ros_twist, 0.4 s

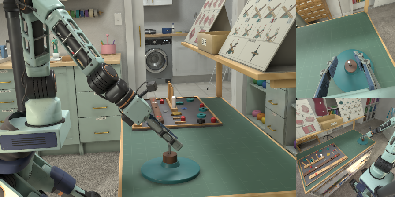R 476 -327 842, 70 5 -71, 8 -100 0, 58. Base. Camera 336 -1324 1204, 7 97 -22, 100 -8 -4

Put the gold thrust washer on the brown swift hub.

twist: {linear: {x: 0.080, y: 0.075, z: 0.008}, angular: {x: -0.04, y: 0.14, z: 0.68}}
gripper: {position: 0.058}
cmd_vel: {linear: {x: 0.000, y: 0.000}, angular: {z: 0.000}}
